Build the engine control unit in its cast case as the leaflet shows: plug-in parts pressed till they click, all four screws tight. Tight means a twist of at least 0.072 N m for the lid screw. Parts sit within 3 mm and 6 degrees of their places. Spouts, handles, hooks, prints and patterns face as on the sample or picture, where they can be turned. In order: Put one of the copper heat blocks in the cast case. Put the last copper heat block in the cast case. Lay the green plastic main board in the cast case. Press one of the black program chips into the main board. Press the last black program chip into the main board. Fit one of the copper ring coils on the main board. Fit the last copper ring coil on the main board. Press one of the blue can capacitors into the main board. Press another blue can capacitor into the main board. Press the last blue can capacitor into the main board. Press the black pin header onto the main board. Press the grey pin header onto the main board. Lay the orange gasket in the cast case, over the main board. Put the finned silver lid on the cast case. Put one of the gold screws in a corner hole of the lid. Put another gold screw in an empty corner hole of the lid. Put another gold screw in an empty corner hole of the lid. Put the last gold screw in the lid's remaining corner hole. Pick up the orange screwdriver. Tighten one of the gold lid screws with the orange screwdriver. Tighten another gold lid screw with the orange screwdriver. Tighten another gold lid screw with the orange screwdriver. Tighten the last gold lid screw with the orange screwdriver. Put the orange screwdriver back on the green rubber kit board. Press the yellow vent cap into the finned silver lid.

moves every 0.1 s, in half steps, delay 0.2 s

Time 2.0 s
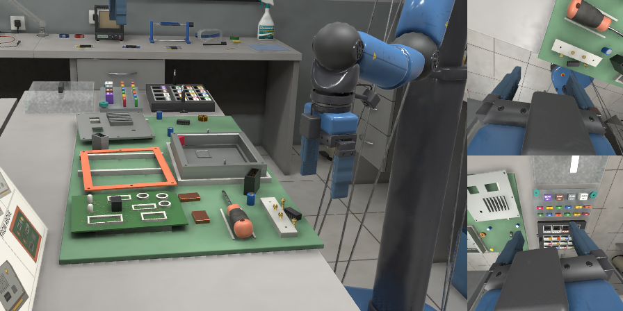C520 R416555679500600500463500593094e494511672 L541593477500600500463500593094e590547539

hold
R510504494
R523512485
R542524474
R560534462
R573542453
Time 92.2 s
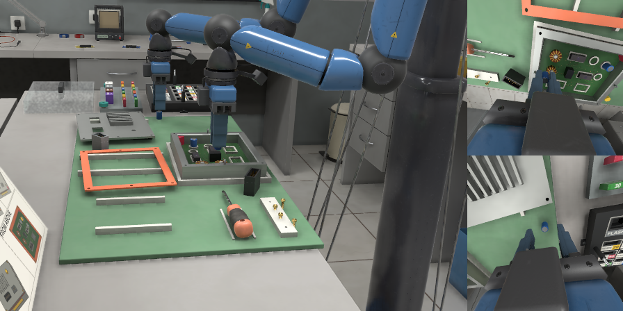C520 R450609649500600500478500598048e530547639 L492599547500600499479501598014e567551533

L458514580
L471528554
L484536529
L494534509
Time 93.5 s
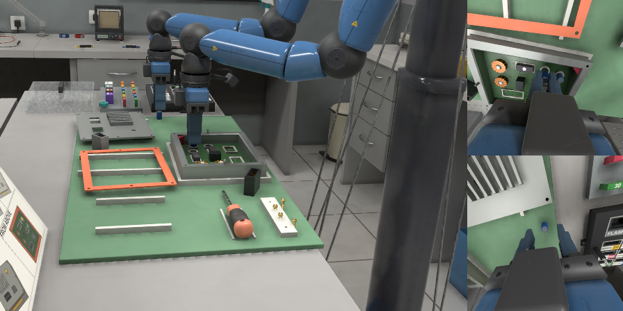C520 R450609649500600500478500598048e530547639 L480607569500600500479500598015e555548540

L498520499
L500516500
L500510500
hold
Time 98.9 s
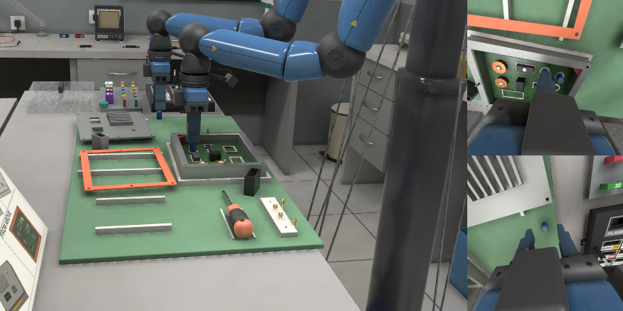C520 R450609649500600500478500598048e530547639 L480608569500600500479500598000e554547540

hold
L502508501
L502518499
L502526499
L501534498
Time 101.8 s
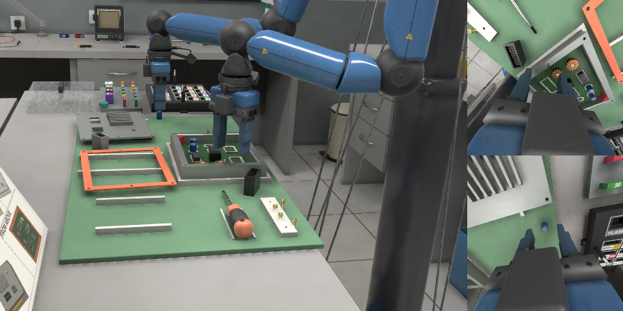C520 R450609649500600500479500598048e530547639 L506601535499600500413500550054e585552529

L534512457499470498500
L516520479499486498500
hold
L500506500
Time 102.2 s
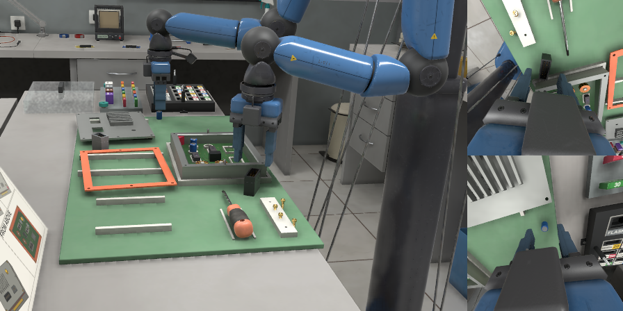C520 R450609649500600500479500598048e530547639 L514604525500600500403500526054e593552530

hold
L500500500
R502500499500500500486
R501512498
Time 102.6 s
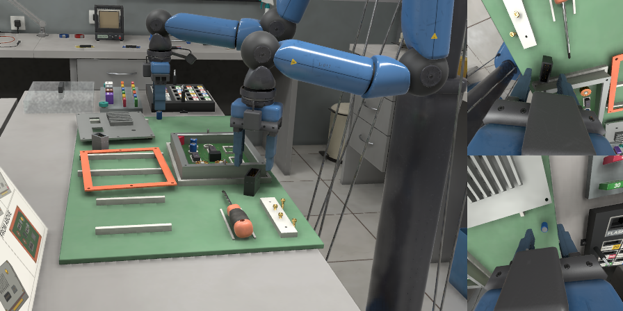C520 R450609649500600500479500598048e529547639 L514604525500600500404500527054e593552530

R501524498
R500528500
R500526500
R500516500
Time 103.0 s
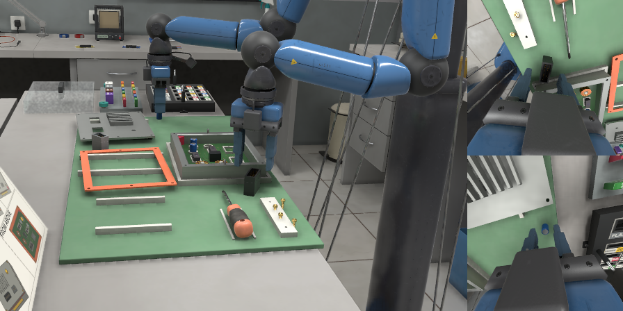C520 R450614649500600500479500598034e529547639 L514604525500600500404500527054e593552530

hold
hold
R500498500501498498466
R500500500
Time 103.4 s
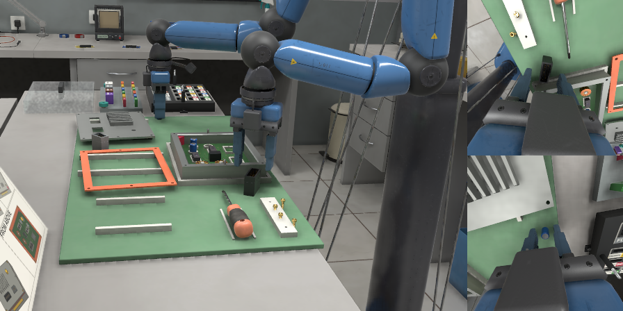C520 R450615649500600500479500598034e529547639 L514604525500600500404500527054e593552530

R500500500500500500500
hold
hold
hold
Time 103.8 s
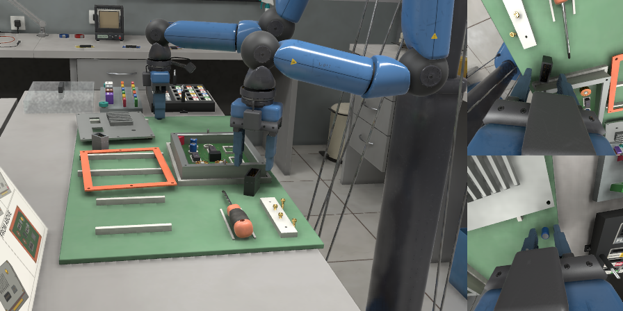C520 R450615649500600500479500598015e529547639 L513604525500600500404500527054e593552530

hold
hold
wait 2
R500482500
R500462500
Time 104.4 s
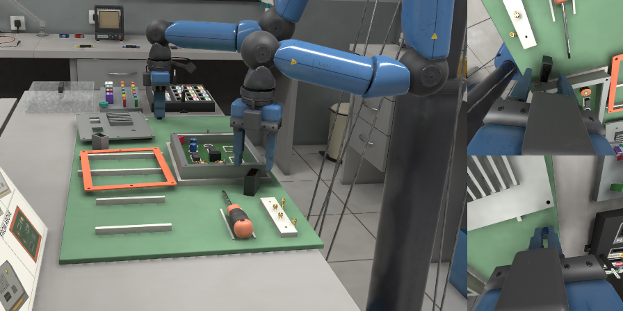C520 R450615649501600500479500598014e529547639 L514604525500600500404500527054e593552530

R503440497500498500500
R507426489500494500500
R520440462500476500500
R536466433501458498500
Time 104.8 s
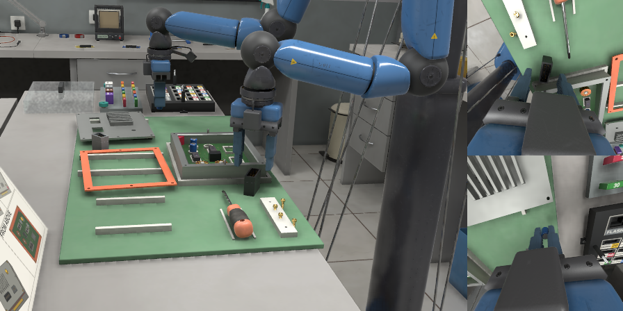C520 R451603648500600500477500597014e530547638 L514604525500600500404500527054e593552530

R548486411501444498500
R552496404500438500500
R555500401500436500500
R555502401498434499500
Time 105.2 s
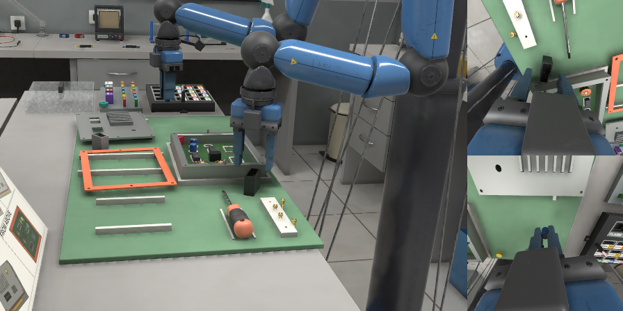C520 R460599630500600501441499581014e540550634 L514604525500600500404500527054e593552530

R555502401498434499500
R553502400498436499500
R553502400498436499500
R553500400499436498500
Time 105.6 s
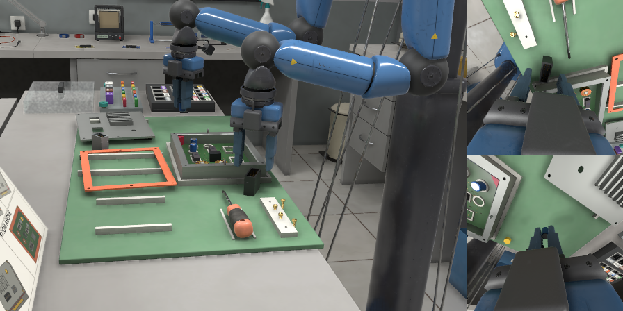C520 R472599608499600501410499543014e548552631 L514604525500600500404500527054e593552530

R553500400501436498500
R552502404500438500500
R541516424498450499500
R528528448498466499500
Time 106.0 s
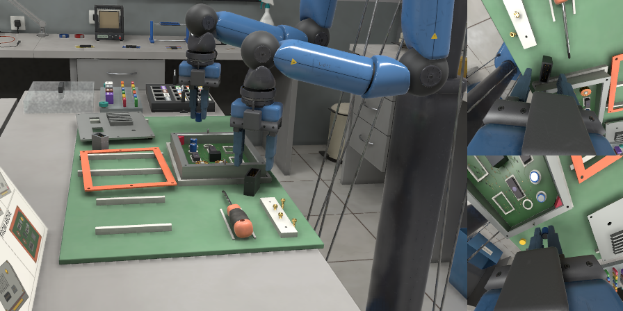C520 R486599585499600501400500491014e551552629 L514604525500600500404500527054e593552530

R514536473498482499500
R505534491
R501520498
hold
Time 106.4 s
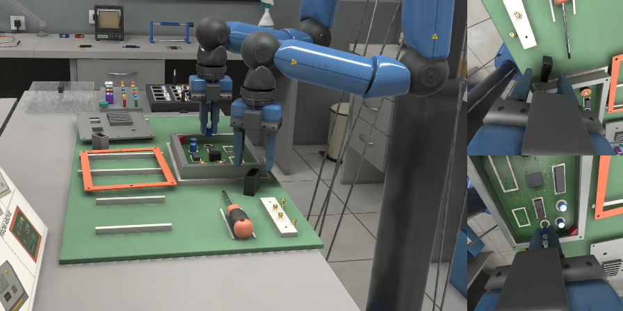C520 R488606580500600500402500479014e551552628 L514604525500600500404500527054e593552530

R500500500
hold
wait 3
R500510500
R500518500
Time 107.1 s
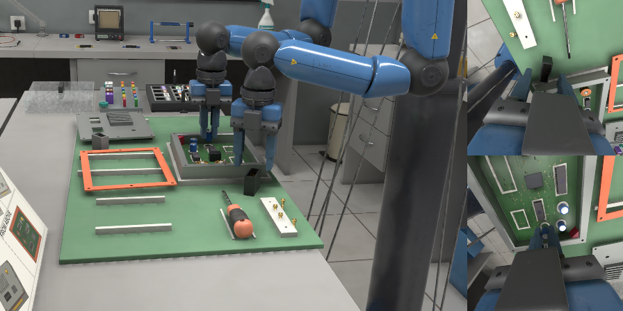C520 R488607580500600500402500479014e551552628 L514604525500600500404500527054e593552530

R500520500
R500516500
R500510500
hold
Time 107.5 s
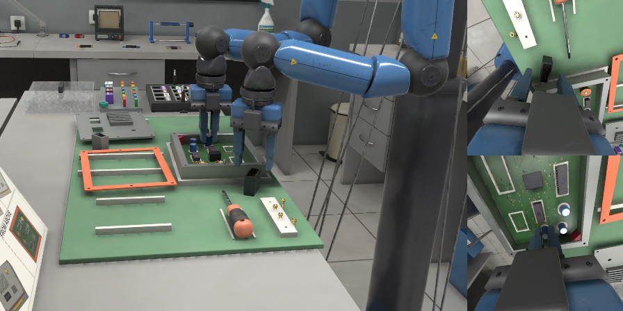C520 R488611580500600500402500479014e551552628 L514604525500600500404500527054e593552530

hold
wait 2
R499510502
R499518502
R499524502
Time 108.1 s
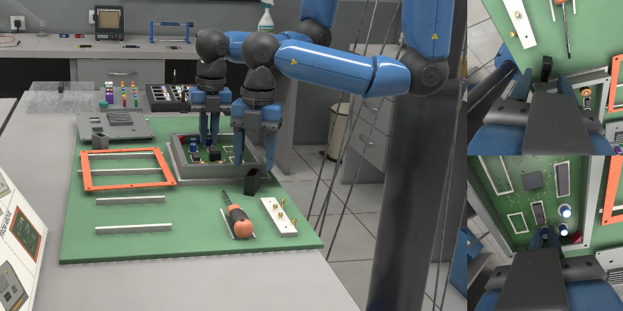C520 R488611579500600500402500479014e551552628 L514604525500600500404500527054e593552530

R499530502
R499532502
R499530502 L494502498500500500500
hold
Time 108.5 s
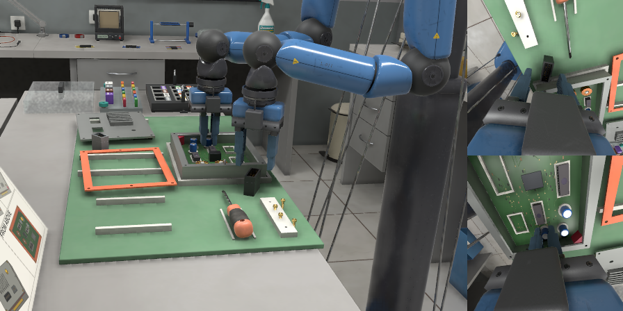C520 R488612579499600500402499479015e551552628 L514604525500600500404500527054e593552530

hold
hold
R499514502
R499504502500500500511
R499500502
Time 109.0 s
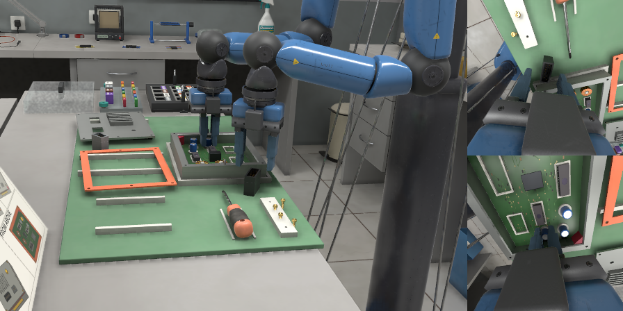C520 R488612579499600500402499479014e551552628 L514604525500600500404500527054e593552530

hold
hold
hold
hold
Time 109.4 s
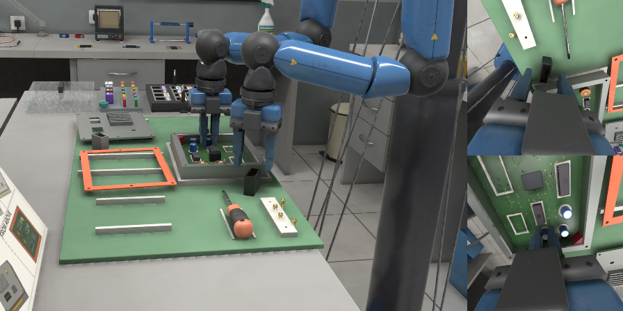C520 R488612580500600500402500479017e552552629 L513604525500600500404500527054e593552530

hold
L500500500
hold
hold
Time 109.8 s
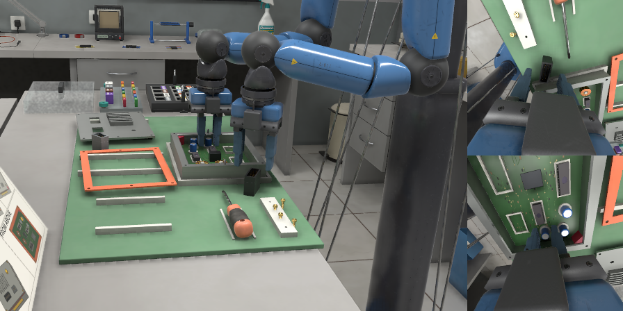C520 R488612580499600500402499480025e552552629 L513604525500600500404500527054e593552530

R500484500
R498466501500500500540
R488452507500498500540
R473450518501498498540
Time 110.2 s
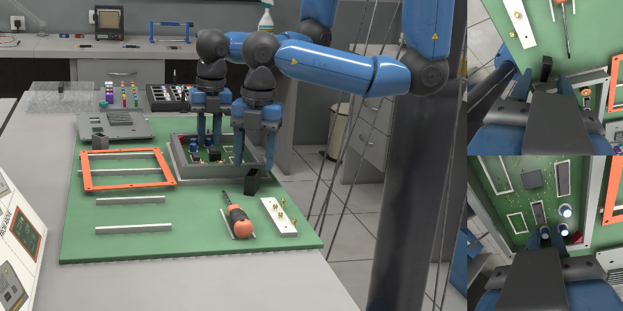C520 R488609580499600500402499479025e552552629 L514604525500600500404500527054e593552530

R445468537501498498540
R422488554500496500540
R411498561500496500535
R407500562502496501500
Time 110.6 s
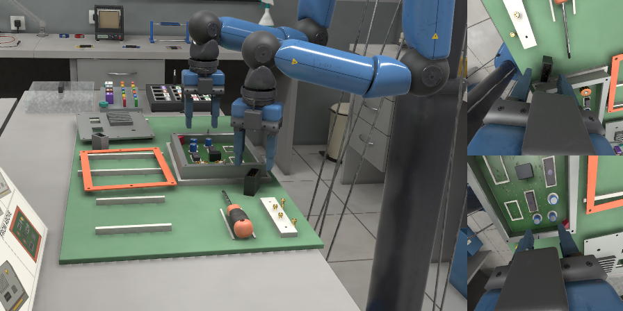C520 R479601586500600500402500478065e546551627 L514604525500600500404500527054e593552530

R407500562502496501500
R409500563500496500500
R409500563499496502500
R407500562501496502500
